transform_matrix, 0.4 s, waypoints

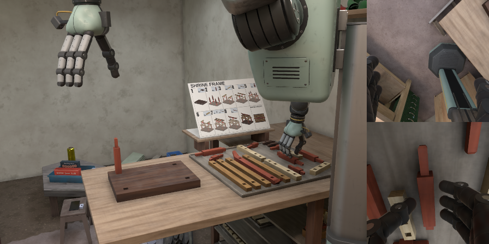R 125 -579 54, 11 -9 -99, 66 75 0, 32, tips 0 -25 145, 23 24 147, 0 24 147, -23 24 147. L 429 314 485, 0 0 -100, 0 -100 0, 126, tips 0 76 145, 23 -74 147, 0 -74 147, -23 -74 147. Base. Camera -80 901 559, 43 -87 -24, -90 -44 -3
right matrix: -0.746 0.656 0.109 0.125 0.650 0.754 -0.090 -0.579 -0.142 0.004 -0.990 0.054; gripper: 0.032; thumb: 0.000 -0.025 0.145; index: 0.023 0.024 0.147; middle: 0.000 0.024 0.147; ring: -0.023 0.024 0.147
left matrix: 1.000 0.000 -0.002 0.429 0.000 -1.000 0.000 0.314 -0.002 0.000 -1.000 0.485; gripper: 0.126; thumb: 0.000 0.076 0.145; index: 0.023 -0.074 0.147; middle: 0.000 -0.074 0.147; ring: -0.023 -0.074 0.147
base: 0.000 0.000 0.000

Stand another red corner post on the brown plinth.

right matrix: -0.746 0.656 0.109 0.124 0.650 0.754 -0.092 -0.578 -0.143 0.002 -0.990 0.033; gripper: 0.031; thumb: 0.000 -0.026 0.145; index: 0.023 0.025 0.147; middle: 0.000 0.025 0.147; ring: -0.023 0.025 0.147
left matrix: 1.000 0.000 -0.001 0.429 0.000 -1.000 -0.001 0.314 -0.001 0.001 -1.000 0.485
